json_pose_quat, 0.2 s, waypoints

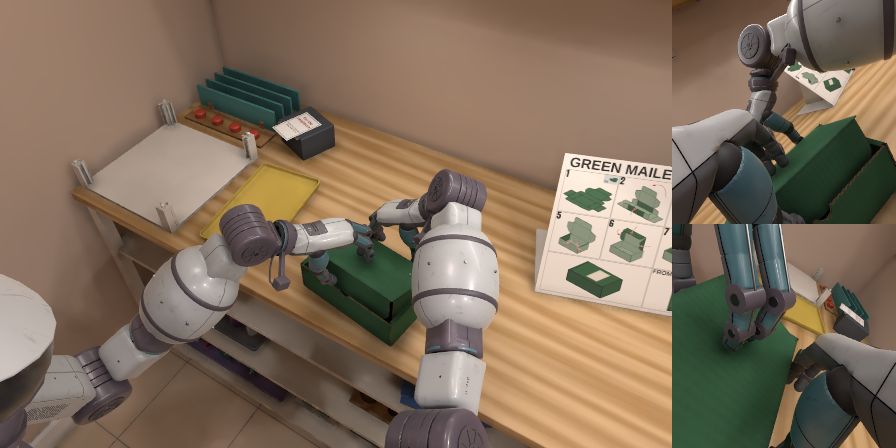R 858 31 856, 0 -1 -100, 12 99 -1, 90, tips 21 3 153, 29 113 154, 6 113 154. L 726 63 913, 30 -13 -95, -87 38 -33, 63, tips 22 -15 153, 30 -99 154, 6 -98 154. Base. Camera 171 -375 1770, 53 44 -72, 61 -79 -4
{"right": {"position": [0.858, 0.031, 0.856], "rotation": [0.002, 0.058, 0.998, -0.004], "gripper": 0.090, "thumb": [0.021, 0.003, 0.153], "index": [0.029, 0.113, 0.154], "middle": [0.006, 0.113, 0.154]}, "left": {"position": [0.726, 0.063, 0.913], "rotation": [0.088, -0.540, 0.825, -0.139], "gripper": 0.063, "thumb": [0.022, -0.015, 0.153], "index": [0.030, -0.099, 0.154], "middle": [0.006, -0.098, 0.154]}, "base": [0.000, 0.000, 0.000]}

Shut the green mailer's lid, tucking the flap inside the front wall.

{"right": {"position": [0.858, 0.031, 0.855], "rotation": [0.002, 0.057, 0.998, -0.004], "index": [0.030, 0.113, 0.154], "middle": [0.006, 0.114, 0.154]}, "left": {"position": [0.726, 0.062, 0.912], "rotation": [0.089, -0.539, 0.826, -0.140], "gripper": 0.048, "thumb": [0.022, -0.019, 0.153], "index": [0.030, -0.097, 0.154], "middle": [0.006, -0.097, 0.154]}}
